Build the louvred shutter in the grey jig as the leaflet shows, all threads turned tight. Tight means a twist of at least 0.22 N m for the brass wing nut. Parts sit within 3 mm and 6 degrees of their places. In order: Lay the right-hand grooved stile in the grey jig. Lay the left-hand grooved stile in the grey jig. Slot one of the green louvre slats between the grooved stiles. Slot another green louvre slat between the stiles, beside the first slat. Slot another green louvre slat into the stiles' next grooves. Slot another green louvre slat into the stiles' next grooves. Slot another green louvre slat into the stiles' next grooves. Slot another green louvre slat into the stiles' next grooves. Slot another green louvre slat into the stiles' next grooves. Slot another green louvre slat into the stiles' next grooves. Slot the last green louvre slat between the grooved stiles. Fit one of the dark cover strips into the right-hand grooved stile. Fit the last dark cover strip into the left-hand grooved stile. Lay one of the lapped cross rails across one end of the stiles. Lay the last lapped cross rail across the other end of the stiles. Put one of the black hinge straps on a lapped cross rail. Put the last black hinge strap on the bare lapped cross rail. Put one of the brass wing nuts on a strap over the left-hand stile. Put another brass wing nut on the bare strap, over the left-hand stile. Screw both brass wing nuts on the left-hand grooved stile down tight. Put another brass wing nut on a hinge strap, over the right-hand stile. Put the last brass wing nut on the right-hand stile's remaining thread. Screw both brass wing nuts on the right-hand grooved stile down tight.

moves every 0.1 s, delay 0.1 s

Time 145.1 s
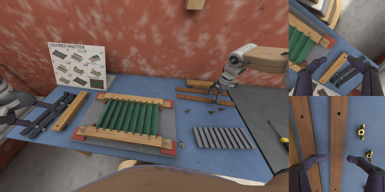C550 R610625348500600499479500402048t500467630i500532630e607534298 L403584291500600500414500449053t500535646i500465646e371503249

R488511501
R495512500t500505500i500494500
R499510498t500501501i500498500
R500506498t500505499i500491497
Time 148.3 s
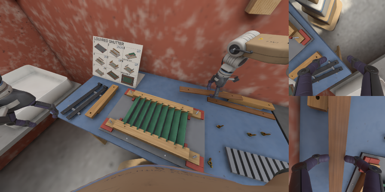C550 R604613350500600499479500402034t500474630i500525630e607528298 L403585291500600500414500449053t500535646i500465646e372503248

hold
hold
hold
hold
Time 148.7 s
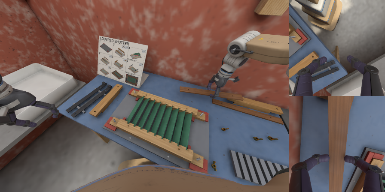C549 R604614350500600500479500402034t500474630i500525630e605528298 L403584291500600500414500449053t500535646i500465646e370503249

hold
hold
hold
R482498495500502500500
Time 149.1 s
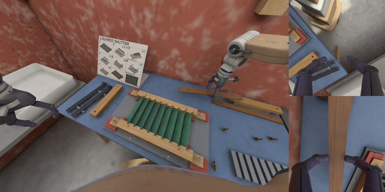C550 R604614350500600500479500402034t500474630i500525630e606528298 L403584291500600500414500449053t500535646i500465646e371503249

R463498492500503500500
R450497491500504500500e490496505
R446497489500505500500e485494507
R443496489500505500500e480494509
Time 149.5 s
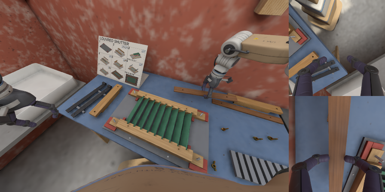C550 R589614348500600500475500403034t500474630i500525630e603526299 L403585291500600500414500449053t500535646i500465646e371503249

R443497489500505501500e474494511
R444497490500505501500e472495511
R444497489499505501500e470498511
R444497489499505501500e465498511
